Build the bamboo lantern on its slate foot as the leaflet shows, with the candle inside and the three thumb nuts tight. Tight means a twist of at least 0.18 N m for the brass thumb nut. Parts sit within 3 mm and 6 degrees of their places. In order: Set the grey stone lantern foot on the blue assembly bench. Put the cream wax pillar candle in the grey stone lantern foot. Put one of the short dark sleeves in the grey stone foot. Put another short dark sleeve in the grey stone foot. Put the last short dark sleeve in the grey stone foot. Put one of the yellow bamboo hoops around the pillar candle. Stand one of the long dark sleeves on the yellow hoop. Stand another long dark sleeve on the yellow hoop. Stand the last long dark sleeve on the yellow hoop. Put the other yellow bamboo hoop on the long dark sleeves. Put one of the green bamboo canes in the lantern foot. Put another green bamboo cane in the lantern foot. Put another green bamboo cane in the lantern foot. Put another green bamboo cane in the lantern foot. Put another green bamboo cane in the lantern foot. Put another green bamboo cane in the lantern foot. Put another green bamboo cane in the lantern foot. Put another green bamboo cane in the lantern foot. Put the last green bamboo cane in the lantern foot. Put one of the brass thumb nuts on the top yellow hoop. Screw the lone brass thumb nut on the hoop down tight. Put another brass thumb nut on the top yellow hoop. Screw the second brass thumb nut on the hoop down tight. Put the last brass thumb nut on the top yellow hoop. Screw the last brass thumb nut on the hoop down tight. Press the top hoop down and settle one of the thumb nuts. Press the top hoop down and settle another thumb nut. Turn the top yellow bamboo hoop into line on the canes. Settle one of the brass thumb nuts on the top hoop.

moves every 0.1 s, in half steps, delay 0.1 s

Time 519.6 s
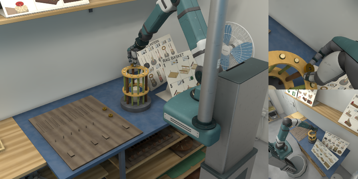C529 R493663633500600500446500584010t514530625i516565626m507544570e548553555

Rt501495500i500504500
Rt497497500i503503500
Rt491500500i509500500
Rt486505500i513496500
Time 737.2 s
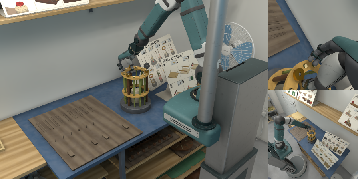C529 R485660605509599513418500557039t511518624i524572625m507572625e549546540

hold
Rt501501500
hold
R502496496t501501500i500499500m500499500
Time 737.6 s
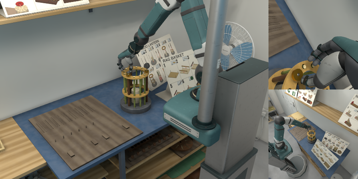C529 R485660605509599513417500557036t515521625i524572625m507572625e550546539

R505484488
R509482480500498500500t500503500m500498500
R511494473t500508499i499496500m500496499
R509506478500498500500t500501500i500499500m500499500
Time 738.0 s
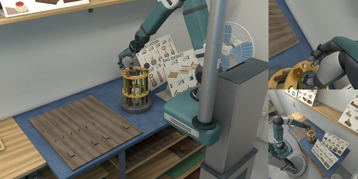C529 R486657602509599513417500556033t515523625i524571625m507571625e552544537

hold
R502502498
hold
hold
R500512498
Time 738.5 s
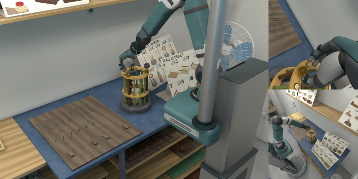C529 R487658600509599513417500555031t515524625i524570625m507570625e553543535

R500524498
R502528500
R502522500
R502516498
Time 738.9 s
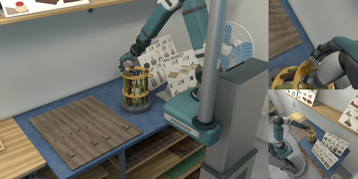C529 R487662599509599513417500555032t515523625i524570625m507570625e551545537

R500512498
R500508500
hold
hold
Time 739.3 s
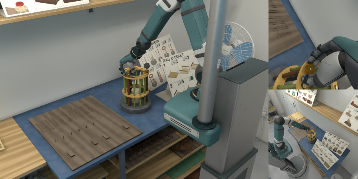C529 R487664599508599513417500555031t515523625i524570625m507570625e550545538

Rt500505500i500496500m500495500
hold
Rt500506500i500495500m500495500
Rt500505500i500494500m500495500
Rt500500499m500494500
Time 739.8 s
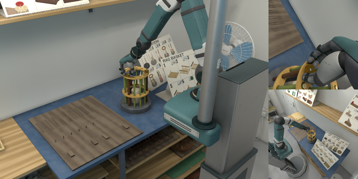C529 R487664599508599513417499555024t515527625i524568626m507566625e550545538

Rt500503499i499499499m500498499
Rt500508498i499497499m499497498
Rt501513497i499495498m499496497
Rt501513497m499495498
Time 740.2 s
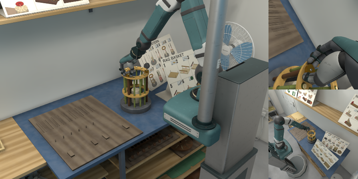C529 R487664599508599513417499555022t515529624i524567625m506564625e550545538

Ri499494499m500494498
Ri500498500m500492497
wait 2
Rt501520493i499494498m500488495
Rt502532486i498488496m499482492
Rt503535484i498486495m499480491
Ri498486495m499479490
Rt502534484
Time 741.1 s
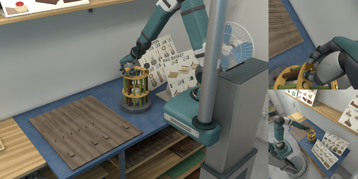C529 R487664599508599513417500555015t516532624i524561624m506564625e550545538

hold
hold
R500502502496506502500
R502502502492512504500
R502502502490516506500
